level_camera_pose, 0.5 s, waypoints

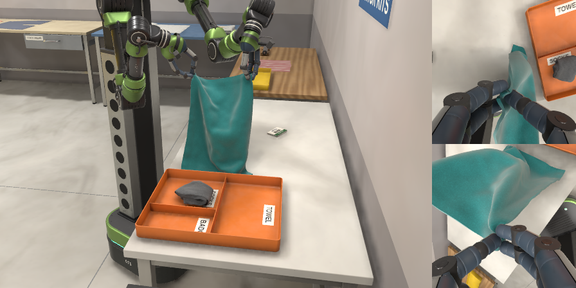R -96 396 1423, 43 87 23, -84 48 -24, 0, tips 0 -12 143, 12 -1 145, -12 1 145. L 117 394 1396, 0 100 -1, -54 -1 -84, 0, tips 0 9 144, 12 -4 147, -12 -3 146. Base. Camera 762, 0 43 90, 100 0 0
R476599606543587523416548476000t500500500i500500500m500500500 L529599599500600499446499416000t500500500i500500500m500500500 B500500500

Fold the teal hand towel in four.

R478621629518594528409527468000t500516493i500487492m500487492 L531620621500600500453500412000t500481490i500516491m500515492
